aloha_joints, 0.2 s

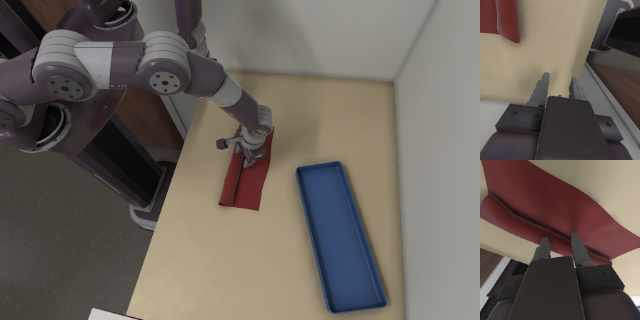R joints -20 78 10 63 9 44 -28, 449 -21 36, -27 2 -96, 63 -76 -19, 43. L joints -6 33 42 116 0 -11 -83, 290 167 112, 0 0 -100, -100 -2 0, 42. Torso joints 843. Base. Camera 616 -419 826, -20 43 -88, 97 23 -11
[-0.096, 0.571, 0.737, 2.031, 0.000, -0.198, -1.453, 0.45, -0.350, 1.354, 0.179, 1.100, 0.160, 0.764, -0.491, 0.46, 0.843, 0.000, 0.000, 0.000]

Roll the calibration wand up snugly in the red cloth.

[-0.096, 0.569, 0.737, 2.033, 0.000, -0.199, -1.453, 0.45, -0.348, 1.357, 0.168, 1.085, 0.144, 0.782, -0.477, 0.46, 0.843, 0.000, 0.000, 0.000]
